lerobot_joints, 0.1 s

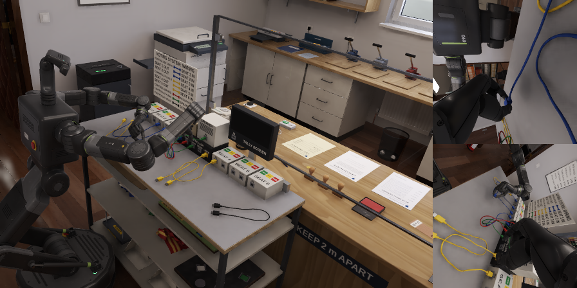R joints 102 68 -74 76 121 -87 -82, 506 -398 1072, 34 0 -94, 0 100 0, 20, tips 15 22 124, 15 72 125, 6 43 74, -10 40 66, -22 39 60. L joints 84 14 -82 67 134 -86 -146, 449 -73 919, 0 -71 -70, 100 0 0, 3, tips 15 -33 124, 16 -59 125, 7 -45 63, -10 -42 56, -22 -42 51. Torso joints 248. Base. Camera -505 -1617 1941, 61 62 -49, 74 -66 9
{"right_j1.pos": 101.6, "right_j2.pos": 68.1, "right_j3.pos": -74.1, "right_j4.pos": 76.5, "right_j5.pos": 121.0, "right_j6.pos": -87.5, "right_j7.pos": -82.3, "right_grip.pos": 21, "right_thumb_x.pos": 15.4, "right_thumb_y.pos": 22.2, "right_thumb_z.pos": 124.1, "right_index_x.pos": 14.9, "right_index_y.pos": 71.6, "right_index_z.pos": 125.3, "right_middle_x.pos": 6.2, "right_middle_y.pos": 43.0, "right_middle_z.pos": 73.6, "right_ring_x.pos": -9.6, "right_ring_y.pos": 40.2, "right_ring_z.pos": 65.8, "right_little_x.pos": -21.7, "right_little_y.pos": 38.8, "right_little_z.pos": 59.6, "left_j1.pos": 83.8, "left_j2.pos": 14.1, "left_j3.pos": -82.2, "left_j4.pos": 67.0, "left_j5.pos": 134.3, "left_j6.pos": -85.6, "left_j7.pos": -145.6, "left_grip.pos": 4, "left_thumb_x.pos": 14.9, "left_thumb_y.pos": -33.4, "left_thumb_z.pos": 124.0, "left_index_x.pos": 15.7, "left_index_y.pos": -58.9, "left_index_z.pos": 125.1, "left_middle_x.pos": 6.9, "left_middle_y.pos": -44.8, "left_middle_z.pos": 62.6, "left_ring_x.pos": -10.1, "left_ring_y.pos": -41.9, "left_ring_z.pos": 56.2, "left_little_x.pos": -21.8, "left_little_y.pos": -41.6, "left_little_z.pos": 51.0, "t1.pos": 248.4, "forward.pos": 0.0, "left.pos": 0.0, "turn_left.pos": 0.0}

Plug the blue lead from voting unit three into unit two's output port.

{"right_j1.pos": 101.7, "right_j2.pos": 68.1, "right_j3.pos": -74.1, "right_j4.pos": 76.5, "right_j5.pos": 121.0, "right_j6.pos": -87.5, "right_j7.pos": -82.3, "right_grip.pos": 20, "right_thumb_x.pos": 15.1, "right_thumb_y.pos": 22.2, "right_thumb_z.pos": 124.4, "right_index_x.pos": 14.7, "right_index_y.pos": 71.0, "right_index_z.pos": 125.4, "right_middle_x.pos": 6.1, "right_middle_y.pos": 43.2, "right_middle_z.pos": 73.9, "right_ring_x.pos": -9.6, "right_ring_y.pos": 40.1, "right_ring_z.pos": 65.9, "right_little_x.pos": -21.4, "right_little_y.pos": 38.9, "right_little_z.pos": 59.1, "left_j1.pos": 84.0, "left_j2.pos": 14.9, "left_j3.pos": -82.0, "left_j4.pos": 67.9, "left_j5.pos": 134.4, "left_j6.pos": -84.9, "left_j7.pos": -144.7, "left_grip.pos": 0, "left_thumb_x.pos": 16.3, "left_thumb_y.pos": -49.9, "left_thumb_z.pos": 118.1, "left_index_x.pos": 18.2, "left_index_y.pos": -42.8, "left_index_z.pos": 119.1, "left_middle_x.pos": 6.9, "left_middle_y.pos": -44.8, "left_middle_z.pos": 62.5, "left_ring_x.pos": -10.5, "left_ring_y.pos": -41.4, "left_ring_z.pos": 56.8, "left_little_x.pos": -21.3, "left_little_y.pos": -41.1, "left_little_z.pos": 51.3, "t1.pos": 248.4, "forward.pos": 0.0, "left.pos": 0.0, "turn_left.pos": 0.0}
